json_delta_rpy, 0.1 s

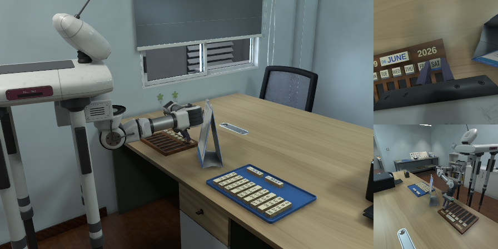R 715 394 809, 45 11 -89, 24 -97 0, 25. Base. Camera 64 -1351 1558, 33 88 -34, 93 -36 -3

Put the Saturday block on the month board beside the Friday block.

{"arm": {"position": {"x": 0.0, "y": -0.1, "z": -0.4}, "grip": 0.17}}
